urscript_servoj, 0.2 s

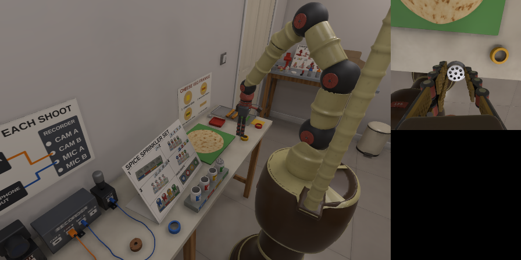R joints 27 -1 38 112 -1 30 -33, 402 -193 1005, 1 -2 -100, 13 -99 2, 31. Torso joints 305. Base. Camera 50 836 1695, 46 -70 -55, -83 -56 1
servoj([0.4724, -0.0224, 0.6573, 1.9595, -0.0249, 0.5312, -0.5825])
rq_move(194)
set_torso([0.305])
set_base([0.000, 0.000, 0.0000])

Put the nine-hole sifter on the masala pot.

servoj([0.3349, -0.0780, 0.6579, 2.0186, -0.0025, 0.5349, -0.4902])
rq_move(254)
set_base([0.000, 0.000, -0.0001])
